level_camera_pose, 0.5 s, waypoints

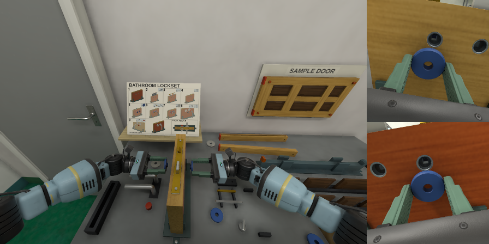R 46 467 345, -100 0 4, 4 -8 100, 48. L -84 467 355, 100 1 -1, -1 9 -100, 48. Base. Head 2 35. Camera 1429, 0 57 82, 100 0 0
R511617336400500504504492600048 L479617339600501499499509400048 B500500500 E500500

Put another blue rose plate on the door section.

R508610336400500504504491600039 L485610337600501495495509400038
